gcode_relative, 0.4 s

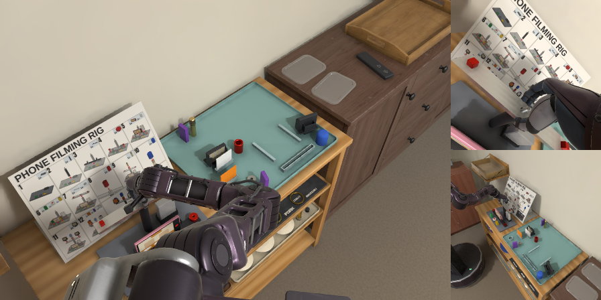R 303 -533 162, -2 -2 -100, 72 -69 0, 29, tips 13 18 104, 20 60 105, 5 60 105, -9 36 47, -18 35 43. Base. Camera -18 132 1184, 8 -65 -76, -99 -12 -1

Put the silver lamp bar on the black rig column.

G91 G1 X-0.7 Y0.0 Z-0.7 A0.0 B0.0 C0.9 S22.6
M100 (thumb) -2.0 -16.2 4.6
M100 (index) 1.0 8.9 1.7
M100 (middle) 1.1 8.0 1.9
